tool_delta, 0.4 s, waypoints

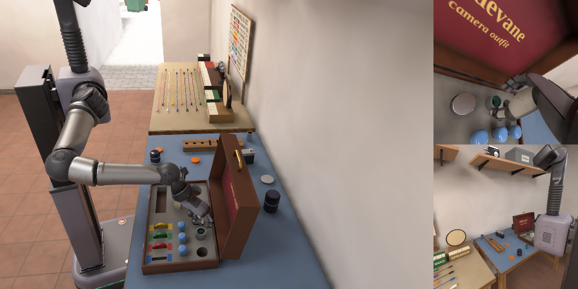R -25 707 605, 2 100 4, 91 0 -42, 46, tips 13 10 105, 20 69 106, 5 69 105, -9 34 55. Base. Camera 803, 2 56 83, 100 -4 0

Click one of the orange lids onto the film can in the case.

R636414493499503540509t500495500i500504500m500504500r500500500 B500500500
